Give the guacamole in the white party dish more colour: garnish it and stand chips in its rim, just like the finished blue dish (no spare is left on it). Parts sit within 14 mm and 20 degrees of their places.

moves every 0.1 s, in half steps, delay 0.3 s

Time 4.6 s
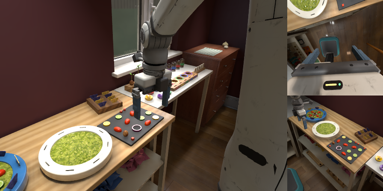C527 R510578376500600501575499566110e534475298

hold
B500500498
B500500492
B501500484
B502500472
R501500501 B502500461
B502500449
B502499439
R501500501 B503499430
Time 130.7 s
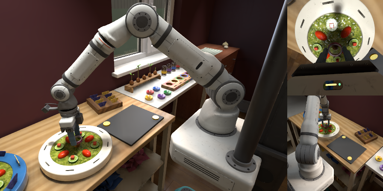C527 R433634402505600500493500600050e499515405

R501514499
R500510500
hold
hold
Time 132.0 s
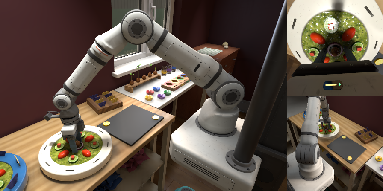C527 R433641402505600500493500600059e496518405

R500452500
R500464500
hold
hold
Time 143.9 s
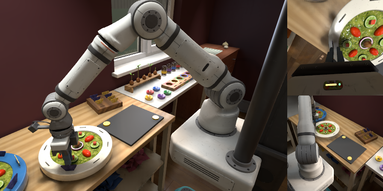C527 R436631374500600500485500599001e504510392

R499498613500486500500
R499500613500486500500
R499500613500486500500
R499500613500486500500
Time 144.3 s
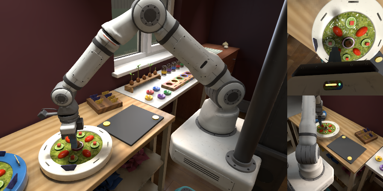C527 R436629391500600500478500598000e504508400

R499502613500486500500
R497502615501486501500
R497502615503486500500
R499502613501486499500
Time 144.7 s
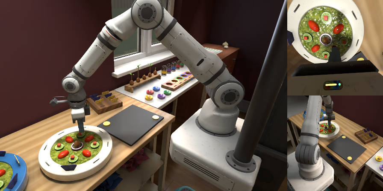C527 R436629418500600499467501594000e504508416

R499502613500486500500
R499502613500486500500
R499500613501486501500
R499500613501486501500
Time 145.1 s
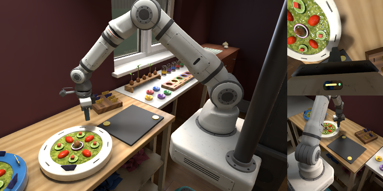C527 R435630439500600500458500591000e504510425

R499502613500486500500
R497504615500486500500
R497504615501486501500
R499504610501486501500
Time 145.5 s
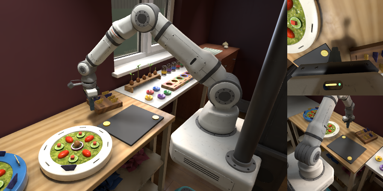C527 R435630466500600500448500586000e504516441

R500508598500488500500
R498512579500490500500
R499512552
R500510531501496501500
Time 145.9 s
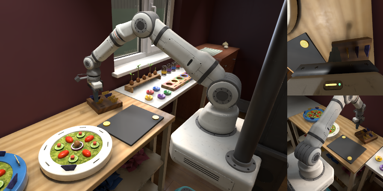C527 R435631489500600500440500580000e504524453

R500506514
hold
hold
hold
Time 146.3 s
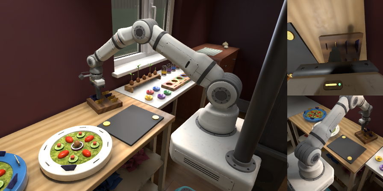C527 R435633499500600500436500577000e504529457

hold
R500500500500500500514
hold
hold
hold
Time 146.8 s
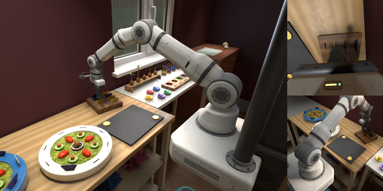C527 R435634499500600500436500577000e504529457

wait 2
R501502499
R501510499500496500500
R501518499500494500500
R500526500
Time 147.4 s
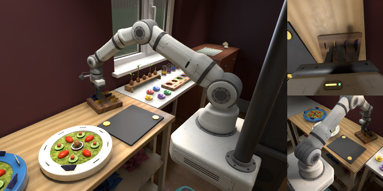C527 R435634499500600500436500577014e504529457

R500526500
R500520500
R500514500
hold
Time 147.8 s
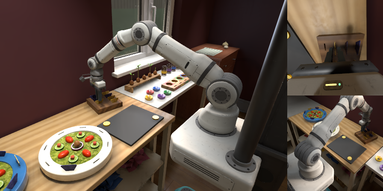C527 R435638499500600500434500575014e503532458

hold
hold
hold
hold
